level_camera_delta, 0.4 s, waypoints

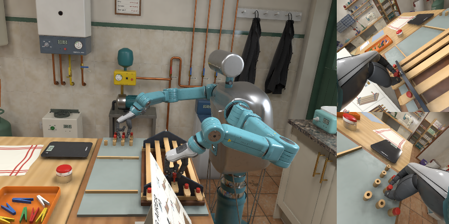R -210 605 1402, 1 98 -17, -100 0 -8, 11, tips 15 28 125, 15 65 126, 7 43 74. L 52 511 867, -1 98 17, 100 0 8, 4, tips 15 -33 125, 16 -60 126, 7 -44 73. Base. Camera 1516, 2 31 95, 100 -6 0

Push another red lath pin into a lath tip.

R500498500500499500489t501514496i502485496m500500498 L500501500501499500498t500498499i500502499m500500499 B500500500
